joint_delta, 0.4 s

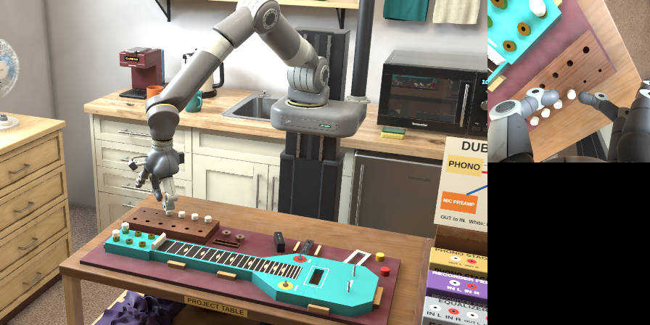R joints 13 50 -21 91 5 50 79, 571 -289 88, -3 -4 -100, -67 -74 5, 32, tips 0 -29 158, 30 125 157, 0 26 160, -30 124 157. Torso joints 872. Base. Camera 1970 448 809, -88 -31 -35, -34 94 2

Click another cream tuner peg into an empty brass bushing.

R500493502548516460501501t500500500i500500500m500501500r500500500 B500500500
